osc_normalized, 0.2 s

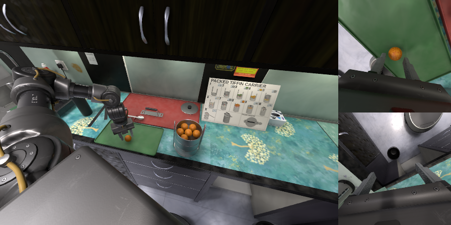R 355 -523 327, 0 0 -100, 0 100 0, 110. L 343 487 53, 0 0 -100, 86 -51 0, 48. Base. Head 33 44. Camera 119 44 663, 61 39 -69, 54 -84 0

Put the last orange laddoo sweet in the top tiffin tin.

[0.000, 0.000, 0.000, 0.000, 0.000, 0.000, -1.00, 0.000, -0.001, -0.049, 0.000, 0.000, 0.000, 0.13, 0.000, 0.000, 0.000, 0.000, 0.000]
